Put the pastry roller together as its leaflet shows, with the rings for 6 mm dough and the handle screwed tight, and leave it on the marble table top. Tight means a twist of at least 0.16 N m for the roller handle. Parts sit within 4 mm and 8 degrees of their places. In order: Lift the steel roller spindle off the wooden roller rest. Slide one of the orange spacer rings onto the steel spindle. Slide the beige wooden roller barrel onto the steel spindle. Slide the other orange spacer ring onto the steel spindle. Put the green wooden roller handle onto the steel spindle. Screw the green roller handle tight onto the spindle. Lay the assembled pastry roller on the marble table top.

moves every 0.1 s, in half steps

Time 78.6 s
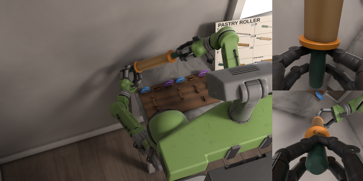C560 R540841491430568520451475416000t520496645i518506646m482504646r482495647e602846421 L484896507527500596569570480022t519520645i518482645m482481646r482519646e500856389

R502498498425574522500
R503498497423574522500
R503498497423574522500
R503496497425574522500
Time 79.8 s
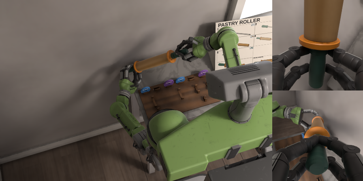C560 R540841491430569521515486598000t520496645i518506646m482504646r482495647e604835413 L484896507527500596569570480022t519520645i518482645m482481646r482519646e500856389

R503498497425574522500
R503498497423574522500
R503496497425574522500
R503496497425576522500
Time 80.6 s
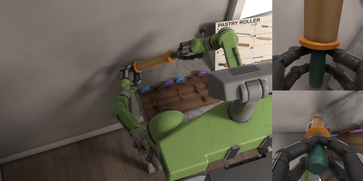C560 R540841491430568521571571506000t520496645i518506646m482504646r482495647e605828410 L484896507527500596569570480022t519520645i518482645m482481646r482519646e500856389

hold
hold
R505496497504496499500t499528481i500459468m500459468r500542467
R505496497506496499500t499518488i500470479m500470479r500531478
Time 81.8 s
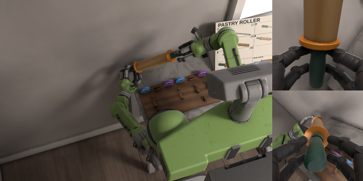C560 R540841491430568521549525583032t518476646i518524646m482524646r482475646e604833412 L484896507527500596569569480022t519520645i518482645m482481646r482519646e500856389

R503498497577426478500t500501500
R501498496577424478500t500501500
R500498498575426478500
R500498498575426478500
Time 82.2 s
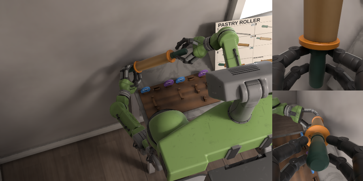C560 R540841491430568521495467594029t518477646i518522646m482523646r482477646e604837415 L484896507527500596569569480022t519520645i518482645m482481646r482519646e500856389

R501498496577426478500
R503498497577426478500
R503498497575426478500
R502498498575426478500
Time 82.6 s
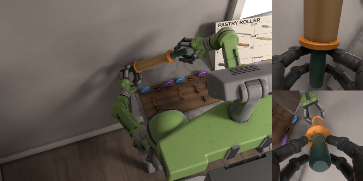C560 R540841491430569521444430544029t518477646i518522646m482523646r482477646e603841417 L484896507527500596569569480022t519520645i518482645m482481646r482519646e500856389

R500498498577424478500
R500500498575426478500
R501500496575426478500
R503498497577426478500
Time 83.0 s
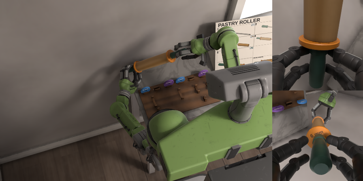C560 R540841491430569521429438465029t518477646i518522646m482523646r482477646e602844419 L484896507527500596569569480022t519520645i518482645m482481646r482519646e500856389

R503498497577426478500
R501498496577426478500
R500498498575426478500
R502498498575426478500
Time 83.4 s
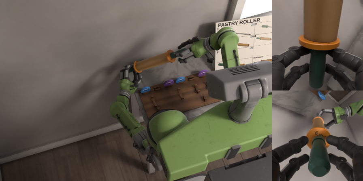C560 R540841491430569521460488409029t518477646i518522646m482523646r482477646e601847421 L484896507527500596569569480022t519520645i518482645m482481646r482519646e500856389

R503498497577426478500 Lt500468483i499539479m499542475
R503498497577426478500
R501498496575426478500
R501498496575426478500
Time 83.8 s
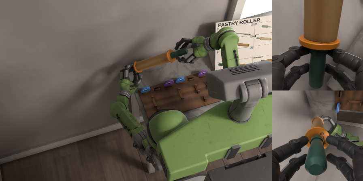C560 R540841491430569521517544412029t518477646i518522646m482523646r482477646e601850423 L484896507527500596569569480022t518520645i518482646m482481646r482519646e500856389

R500498498577426478500
R502498498577426478500
R503498497577426478500
R503498497570430481500
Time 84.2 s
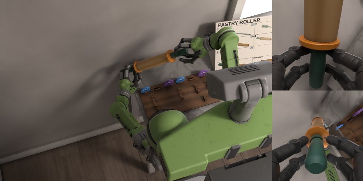C560 R540841491430568521563573472029t518477646i518522646m482523646r482477646e600852425 L484896507527500596569569480022t518520645i518482646m482481646r482519646e500856389

R503498497544456487500
hold
hold
hold
Rt500504500i500495500m500496500r500504500
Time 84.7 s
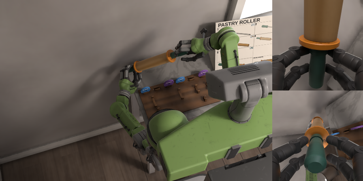C560 R540841491430568521570572499029t518477646i518522646m482523646r482477646e600852425 L484896507527500596569569480022t518520645i518482646m482481646r482519646e500856389

R500498498
Rt500505500i500495500m500496500
Rt500504500i500495500m500496500r500504500
Rt500504500i500495500m500496500
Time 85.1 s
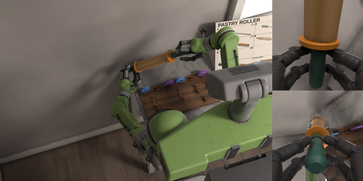C560 R540841492430568521570572499018t518483646i518517646m482519646r482481646e600852425 L484896507527500596569569480022t518520645i518482646m482481646r482519646e500856389

Rt500504500i500495500m500496500r500504500
Rt500504500i500495500m500496500r500504500
Rt500504500i500495500m500496500
Rt500505500i500495500m500496500r500504500
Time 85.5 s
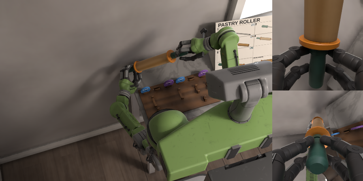C560 R540841491430568521570572499007t518488646i518511647m482514646r482485646e600852425 L484896507527500596569569480022t518520645i518482646m482480646r482519646e500856389

Rt500505500i500495500m500496500r500504500
Rt500505500i500495500m500495500
Rt500505500m500501500r500499500
Rt500511494i500484491m500484492r500516493
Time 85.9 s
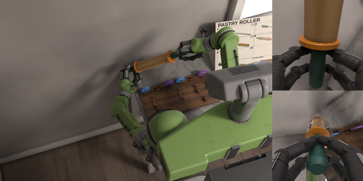C560 R540841491430568521570572499000t518493647i518507647m482512647r482487646e600852426 L484896507527500596569569480022t518520645i518482646m482480646r482519646e500856389

Rt500521487i500469479m500468481r500532482
Rt500528479i500460467m500459470r500541471
Rt499529481i500460469m500463473r500537473
R503496497483516504500t499528481
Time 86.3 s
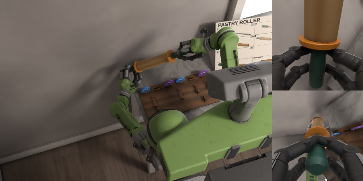C560 R540841492430568521569572497000t519495645i518505645m482504644r482494644e600852425 L484896507527500596569569480022t518520645i518482646m482481646r482519646e500856389

R503496497452546514500
R503498497432568522500
R505498497425574522500
R505496497423574522500 Li499539479m499542475r499459475
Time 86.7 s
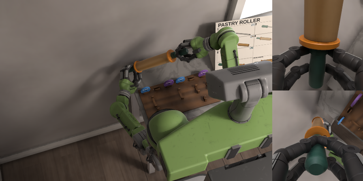C560 R540841492430568521540562433000t519495645i518505645m482504643r482494644e601851424 L484896507527500596569569480022t518520645i518482646m482480646r482519646e500856389

R503496497423576522500
R503496497423576522500
R503496497423574522500
R505496497425574522500
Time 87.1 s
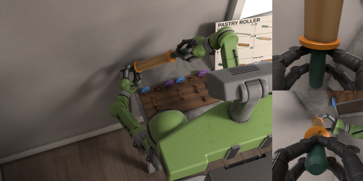C560 R540841491431569521483513402000t519495645i518505645m482504643r482494644e601848422 L484896507528500596569569480022t518520645i518482646m482480646r482519646e500856389

R505496497425574522500 Lt501468482i499538478m499542475r499459475
R505496497425574524500
R505496497425576524500
R505496497423574522500
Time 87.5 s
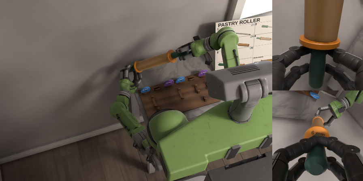C560 R540841491430568521438455436000t519496645i518505645m482504643r482494644e602845419 L484896507528500596569570480022t518520645i518482646m482480646r482519646e500856389

R503496497423574522500
R503496497423576522500
R505496497425576522500
R505496497425574522500
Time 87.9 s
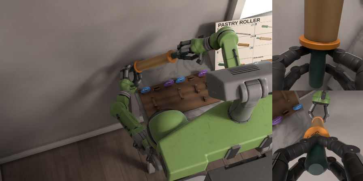C560 R540841491430569520432427512000t519496645i518505645m482504643r482494644e603841417 L484896507528500596569570480022t518520645i518482646m482480646r482519646e500856389

R505498497425574522500
R505496497425576522500
R505496497423576522500
R505496497423574522500
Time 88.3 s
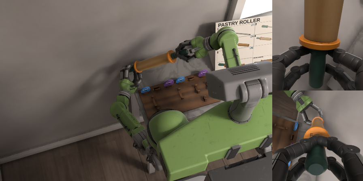C560 R540841491430568520465442573000t519496645i518505645m482504643r482494644e604837414 L484896507528500596569570480022t518520645i518482646m482481646r482519646e500856389

R505496497425574522500
R505496497425576522500
R505496497424574520500
R503496497423574522500
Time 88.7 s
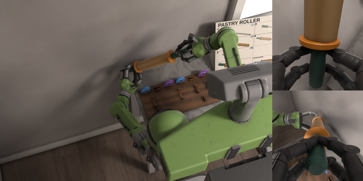C560 R540841492430568520528501596000t519496645i518505645m482504643r482494644e604832412 L484896507528500596569570480022t519520645i518482646m482481646r482519646e500856389

R505496497425574522500
R505496495426574521500
R505496497424574520500
R503496497423576522500
